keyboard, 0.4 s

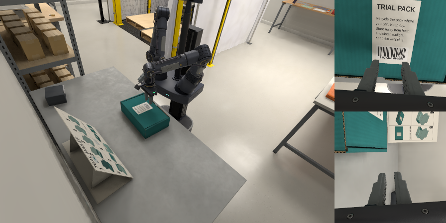R -118 720 1045, -57 34 -75, -21 -94 -27, 13. L -45 756 877, 0 100 0, -62 0 78, 36. Base. Camera 885, 7 69 72, 99 -10 0

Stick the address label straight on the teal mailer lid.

R> a37 r20 w27 e1 z39 L> d41 r51 s34 e9 j1 z38
